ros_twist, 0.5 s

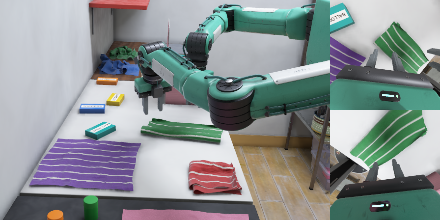R 504 -167 102, -1 4 -100, 80 -59 -3, 40. L 647 -94 102, -1 -29 -96, -91 -39 13, 40. Base. Camera 612 1064 570, 0 -93 -38, -100 -1 4

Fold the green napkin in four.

right_twist: {linear: {x: 0.152, y: -0.009, z: -0.003}, angular: {x: 0.00, y: 0.02, z: 0.60}}
right_gripper: {position: 0.040}
left_twist: {linear: {x: 0.010, y: 0.021, z: -0.023}, angular: {x: -0.23, y: -0.14, z: -0.65}}
left_gripper: {position: 0.040}
cmd_vel: {linear: {x: 0.000, y: 0.000}, angular: {z: 0.000}}
